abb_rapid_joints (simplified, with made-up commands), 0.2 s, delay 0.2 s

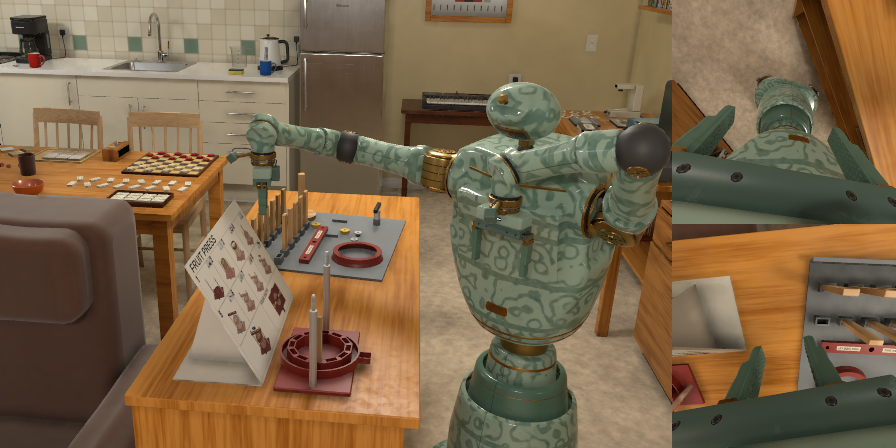R joints 109 89 -81 86 -140 133 -10, 405 -596 208, 1 0 -100, -67 -74 -1, 46. L joints 147 24 -105 136 147 -79 121, 288 73 226, 0 0 -100, 0 -100 0, 110. Torso joints 250. Base. Camera 1534 828 832, -66 -67 -35, -72 70 2
T_ROB_R: MoveAbsJ [108.9,88.8,-81.1,86.3,-140.4,133.4,-10.0], v10, fine, tool0;
T_ROB_R: g_MoveTo 46.3;
T_ROB_L: MoveAbsJ [146.9,24.3,-104.7,136.0,147.4,-79.0,121.3], v10, fine, tool0;
T_ROB_L: g_MoveTo 110.0;
Set_torso [249.6];
Set_base [0.0,0.0,0.0];

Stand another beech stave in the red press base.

T_ROB_R: MoveAbsJ [106.4,91.0,-80.3,70.8,-141.6,129.0,-11.4], v400, fine, tool0;
